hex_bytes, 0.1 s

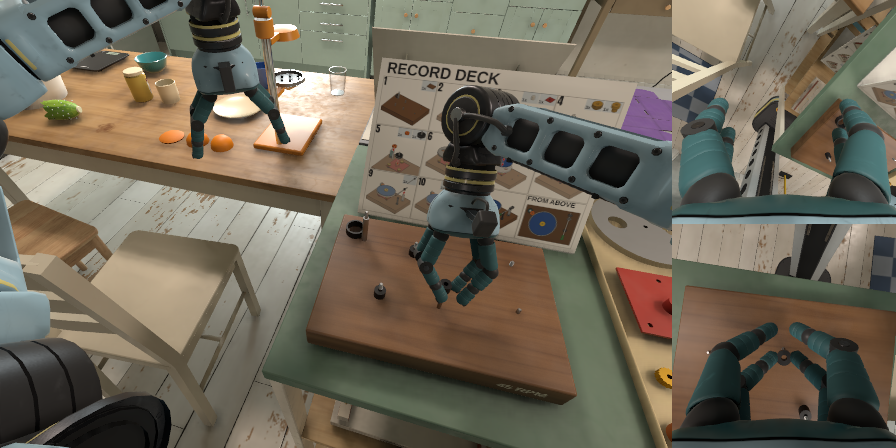R 154 383 251, -7 86 -50, -99 -2 12, 11, tips 19 -14 131, 19 13 131, -19 14 132, -19 -14 131. L -150 278 459, -1 100 0, 95 1 32, 112, tips 19 66 131, 19 -66 131, -19 -66 131, -19 66 131. Base. Camera 492, 0 72 70, 100 0 0

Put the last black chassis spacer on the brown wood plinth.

7F280382D800800800E5E8008008008008008008008008008008008007FB8027FE800800800000800800800800800800800800800800800800800800800
